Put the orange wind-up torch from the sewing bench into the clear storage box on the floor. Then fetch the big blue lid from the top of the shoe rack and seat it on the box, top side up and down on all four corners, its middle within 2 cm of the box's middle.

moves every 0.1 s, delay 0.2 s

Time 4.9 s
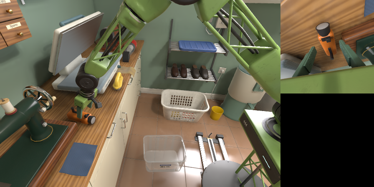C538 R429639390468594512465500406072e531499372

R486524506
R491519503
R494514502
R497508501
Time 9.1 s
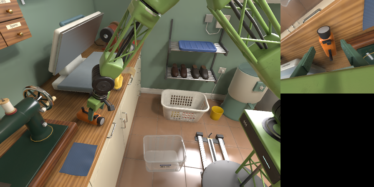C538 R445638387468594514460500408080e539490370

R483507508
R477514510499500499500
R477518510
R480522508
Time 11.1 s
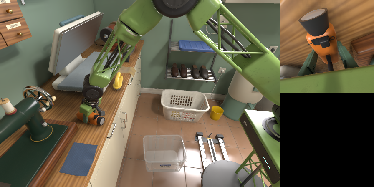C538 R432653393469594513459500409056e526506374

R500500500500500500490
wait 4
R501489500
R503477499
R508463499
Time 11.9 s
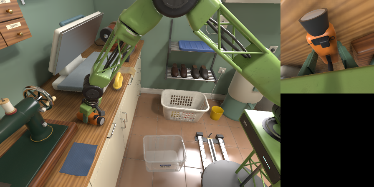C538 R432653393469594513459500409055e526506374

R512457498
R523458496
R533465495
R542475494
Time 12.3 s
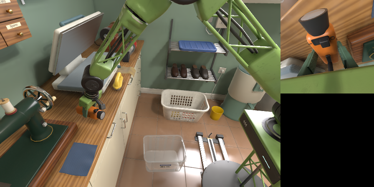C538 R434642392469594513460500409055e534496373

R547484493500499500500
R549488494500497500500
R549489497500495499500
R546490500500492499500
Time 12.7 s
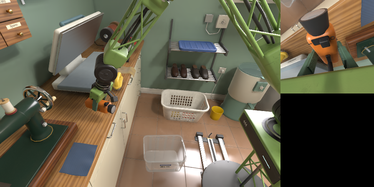C538 R452628390468594513460499408055e548482371

R542492501500491499500
R532494502500492500500
R521496502500493500500
R511499502
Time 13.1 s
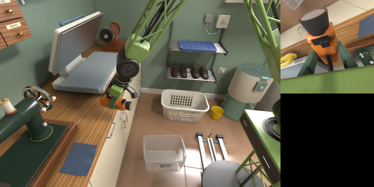C538 R470624389467594510469500405056e560471372

hold
hold
hold
B500500497
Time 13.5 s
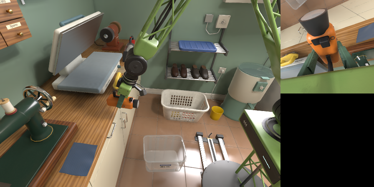C538 R478623390467594508476500403055e564469373

B500502488
B500504475
B500505461
B500507450
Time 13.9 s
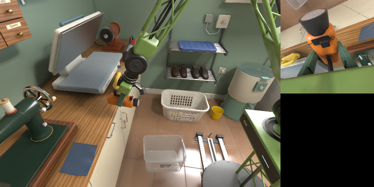C538 R478623392467594508475500403055e564469375

B499508441
B499509433
B499510428
B498511425
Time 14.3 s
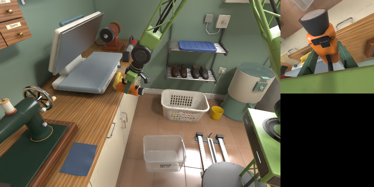C538 R487623422469594514459500409055e568469388

B497510426
B496509428
B497509433
B497508440
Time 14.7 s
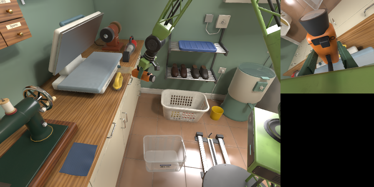C538 R508623459473594520439500421055e579469408

B496506450
B497504461
B498503473
B499502486
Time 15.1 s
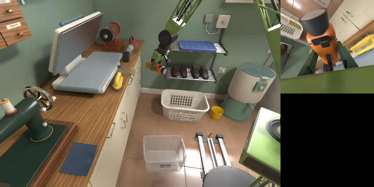C538 R530623483477594525426499432055e591469421

hold
hold
hold
hold
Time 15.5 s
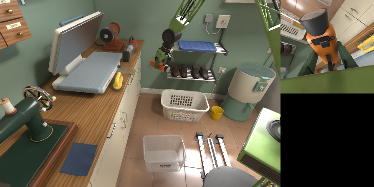C538 R534623488478594526424500435055e595469425

R500500500
R500503500e500504499
R500509500e501510499
R500516500e501517499
R500522500e500521500
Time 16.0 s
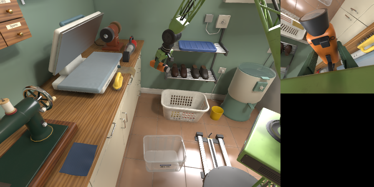C538 R534624488478594526424500435055e595470425

R500526500e498524502
R500525499e498523502
R501521499e500520500
R501519500e501519499
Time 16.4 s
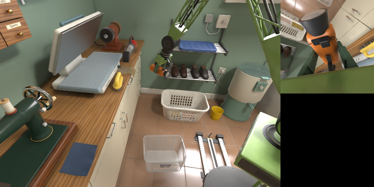C538 R534634488478594526424500435055e594479425

R500519500e501520499
R500520500e501520499
R500518500e501519499
R500518500e501519499
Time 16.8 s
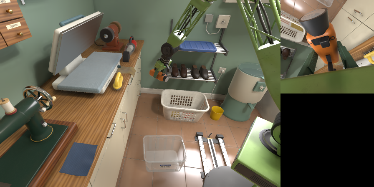C538 R534643488478594526424500435055e594488425

R500519499e501520499
R501519499e501520499
R501515500e503517497
R500508500e504512497
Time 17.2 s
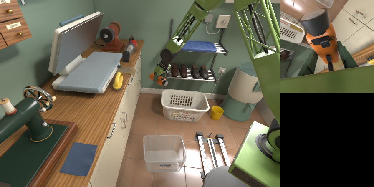C538 R534652488478594526424500435055e594497425

R500502500
hold
hold
hold
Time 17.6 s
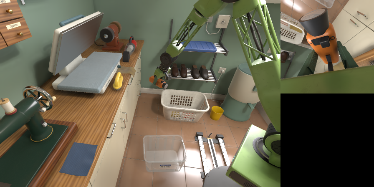C538 R535657488478594526424500435055e595502424

hold
R501511497501497500500
R503524493501494500500
R505537489501493499500
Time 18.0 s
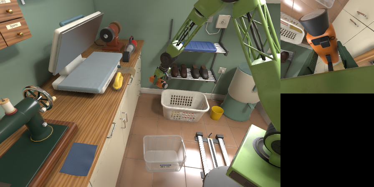C538 R535657488478594526424500435055e595502424

R506544486501493499500
R506549485500492499500
R507550485500491499500
R507551484501491500500
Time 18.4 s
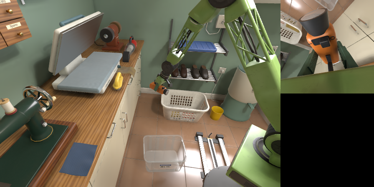C538 R536672484476594525431501428055e589509431

R507551484501490500500
R507550484500489499500
R506550484500489500500
R506551484499490500500
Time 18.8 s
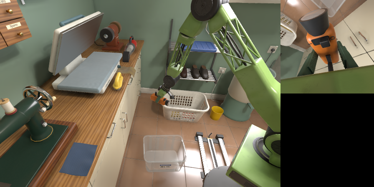C538 R539694477473594522442503419055e578524441

R507550484499490500500
R507550484499489500500
R507550484499489500500
R507550484499490500500
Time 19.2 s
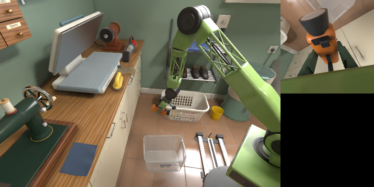C538 R542717470470594517456502410055e567542453

R507550484499490501500
R507550484499490501500
R507550484499490500500
R507550484500490500500
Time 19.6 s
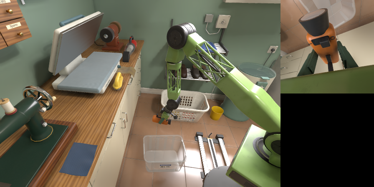C538 R545740463468594511471501404055e559565463

R507550485500491500500
R507550486499492500500
R506551487499492500500
R505551489500493500500
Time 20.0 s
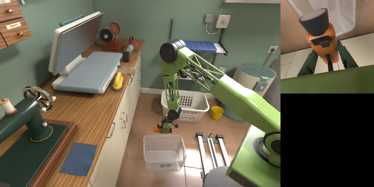C538 R548762456466594505486500401055e552590471

R504551490500494500500
R504551492500495500500
R503552494501496501500
R502552496501497501500
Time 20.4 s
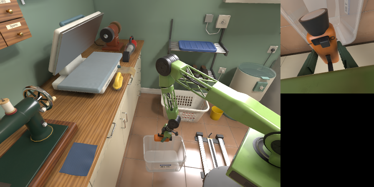C538 R550785451466594501497499400055e548615475

R501552498
R501552500
R501552500500500500500
R500552500
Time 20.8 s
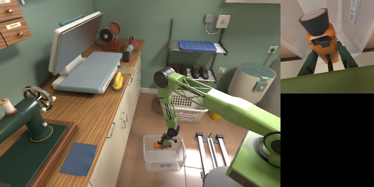C538 R550809449466594500501500400055e547640477

R500552500
R501552500
R501550500
R500545500
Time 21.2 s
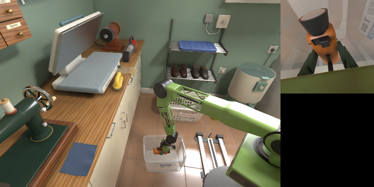C538 R550833449466594499501500400055e548663476

R500539500
R500534500
R501530500
R501522499
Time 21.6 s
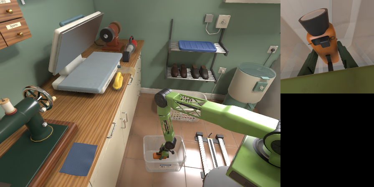C538 R550853450466594499501500400055e550683473

R501515499
R499510501
R500508500
R500504500
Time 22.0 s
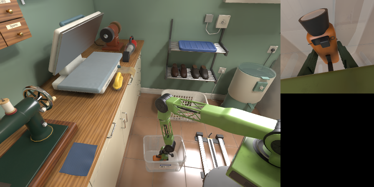C538 R550864449466594500501500400055e552693471

hold
hold
hold
R500500500500500500516
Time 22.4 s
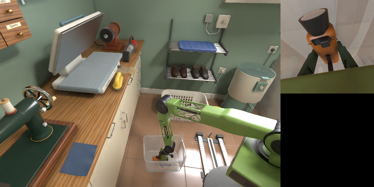C538 R550867449466594499501500400055e552695470

hold
hold
hold
R500494500
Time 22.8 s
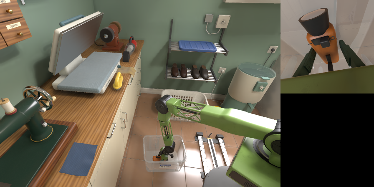C538 R550867449466594499501500400072e552695470

R501482500
R501468500
R502457500
R501450500
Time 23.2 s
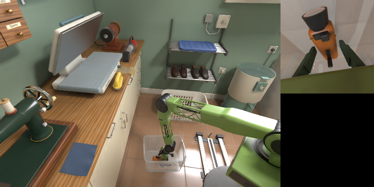C538 R551861449466594500501500400072e552692471

R501447500
R501447500
R502447500
R502447500
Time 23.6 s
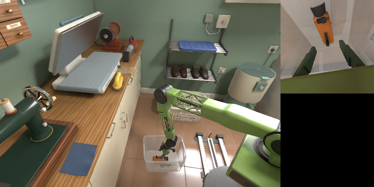C538 R551839449466594500501500400072e549673475

R501446500
R501446500500500500500
R502447501502500500500
R502447504505500500500
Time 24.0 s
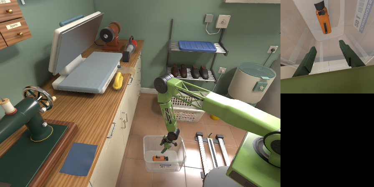C538 R552818449466594500501500400072e548650477

R502447507507500501500
R502447509510500502500
R502447511514500502500
R502450513516500502500
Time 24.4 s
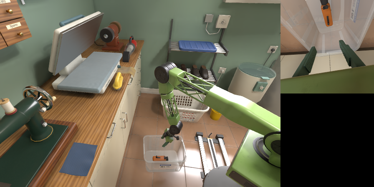C538 R553792452464593508501509400072e547627476

R502456514517501502500
R501465512515501502500
R500476508511501501500
R500487506506500501500
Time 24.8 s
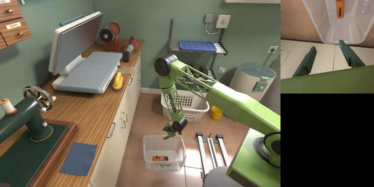C538 R554773456462589527500529404072e546611472

hold
R501499501501500500500
R500500500
hold
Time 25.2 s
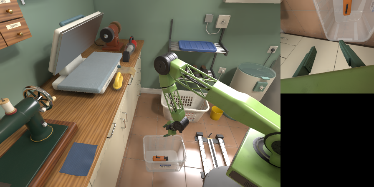C538 R554766459461585536500539408072e545607470

B500500497
B500500488
B500500475
B500500462
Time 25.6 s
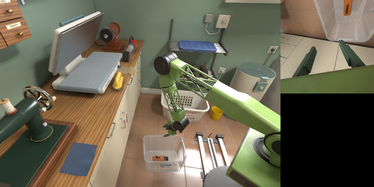C538 R555766459461585536499539408072e545607470

B500500451
B500500441
B500500434
B500500429
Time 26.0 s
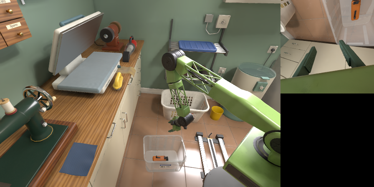C538 R571766474466585541487539409072e559607483

B500500426
B500500425
B500500427
B500500432
